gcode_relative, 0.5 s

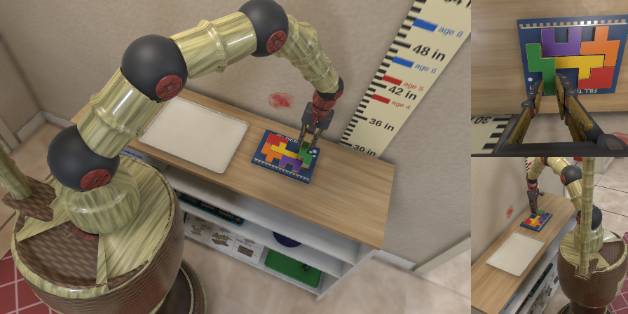R 648 -376 70, -1 0 -100, -4 100 0, 24. Base. Camera -177 -385 1010, 56 18 -81, 41 -91 8

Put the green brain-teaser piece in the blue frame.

G91 G1 X-0.1 Y-0.1 Z-5.9 A0.0 B0.0 C0.0 S15.4
